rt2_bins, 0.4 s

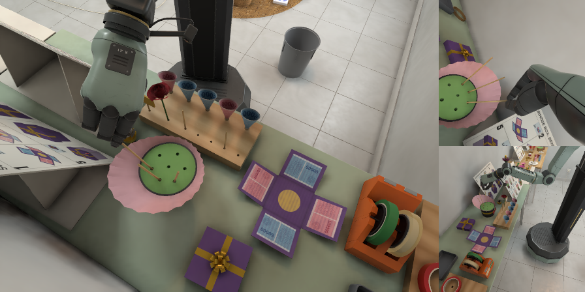R 747 -28 984, 30 -36 -88, 95 20 25, 0, tips 20 46 148, 22 65 151, 8 53 80, -13 51 71. Camera 944 165 1369, -46 -2 -89, -11 99 4

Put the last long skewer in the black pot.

0 128 131 120 128 128 128 255 128 128 128 128 128 128 128 128 128 128 128 128
